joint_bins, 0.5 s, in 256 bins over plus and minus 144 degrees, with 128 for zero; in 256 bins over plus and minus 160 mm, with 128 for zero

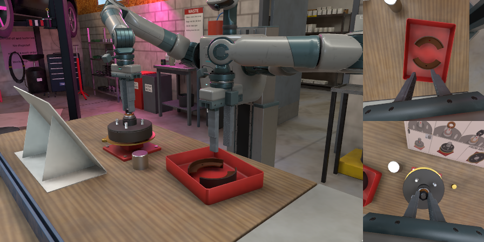R joints 121 18 -116 105 -64 69 67, 549 -43 173, 0 0 -100, 15 -99 0, 26. L joints 108 70 -102 119 -82 91 -35, 490 400 137, 0 0 -100, -99 -10 0, 47. Torso joints 643. Camera 1043 963 437, -57 -77 -28, -80 60 -2

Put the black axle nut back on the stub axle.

134 124 119 128 135 120 177 0 128 128 128 128 128 128 128 94 128
